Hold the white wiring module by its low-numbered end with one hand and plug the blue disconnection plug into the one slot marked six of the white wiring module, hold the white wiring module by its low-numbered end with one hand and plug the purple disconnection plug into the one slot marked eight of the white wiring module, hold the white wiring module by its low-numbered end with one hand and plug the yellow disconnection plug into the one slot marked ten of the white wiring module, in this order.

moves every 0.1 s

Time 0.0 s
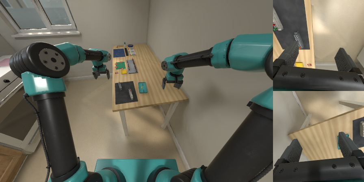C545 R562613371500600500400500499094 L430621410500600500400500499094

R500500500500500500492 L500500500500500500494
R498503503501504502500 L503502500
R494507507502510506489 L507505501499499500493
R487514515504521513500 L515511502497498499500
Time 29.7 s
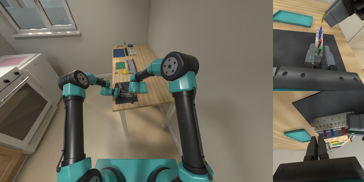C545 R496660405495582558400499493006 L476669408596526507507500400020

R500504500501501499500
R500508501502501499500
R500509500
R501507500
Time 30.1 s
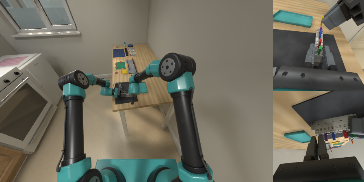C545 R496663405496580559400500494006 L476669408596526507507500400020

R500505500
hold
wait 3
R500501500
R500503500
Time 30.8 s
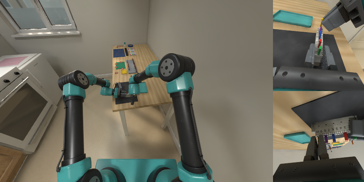C545 R496664405496580559400500494006 L476669408596526507507500400020

R500505500
R500507500
R500508500
R500510500
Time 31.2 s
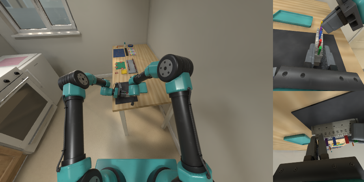C545 R496666405496580559400500494006 L476669408596526507507500400020

R500510500500500499500
R500509500
hold
R500501500
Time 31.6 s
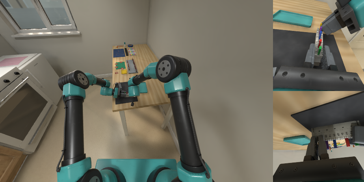C545 R496668405497580560400501494006 L476669408596526507507500400020

R500498499
R500497499
hold
hold
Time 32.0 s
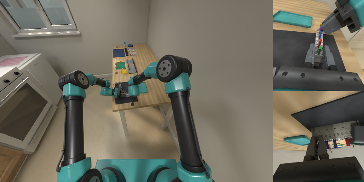C545 R496667405497580559400501494006 L476669408597525506507500400020

hold
R501500500
R501501500500500500510 L500502500500500501512
R501501500500500500506
hold
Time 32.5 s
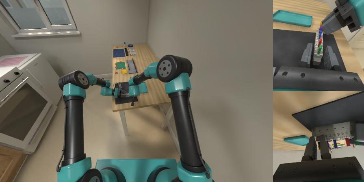C545 R496668405497580559400501494012 L476669408596526506507500400032

hold
R500499500 L500500500500499500512
R501496497 L497498500
R502492494 L493495499
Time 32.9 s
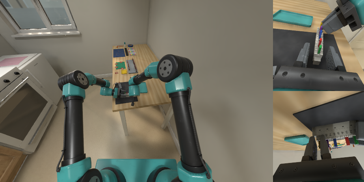C545 R496667404497580559400501494012 L475669408596526507507500400044

R503485489 L486490499
R504478484 L480487499
R505475481 L478485499
R505475482 L479485498
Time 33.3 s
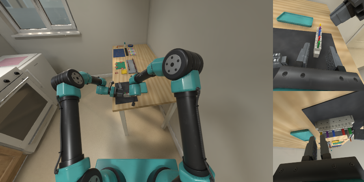C545 R498657397497580560400501494012 L466663407596526507507500400044

R504477484 L480486499
R504480486 L483488499
R503486490 L489492500
R502491494 L493494500
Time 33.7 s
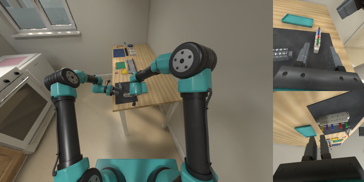C545 R500649392497580560400501494012 L460659407596526507507500400044

hold
R500500499
hold
R500500500
hold
L499500500
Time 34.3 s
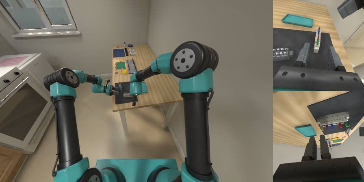C545 R500649391497580559400501494012 L459658407596526507507500400044

hold
hold
hold
hold
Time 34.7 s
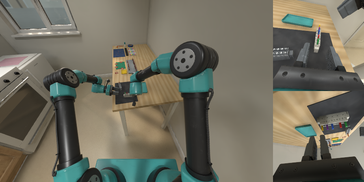C545 R500649392497580559400501494012 L459658407596526507507500400044

hold
hold
hold
hold
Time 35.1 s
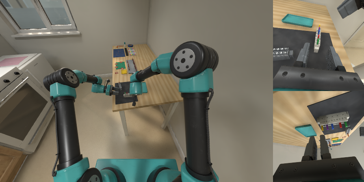C545 R500649392497580559400501494012 L459658407596526507507500400044

done
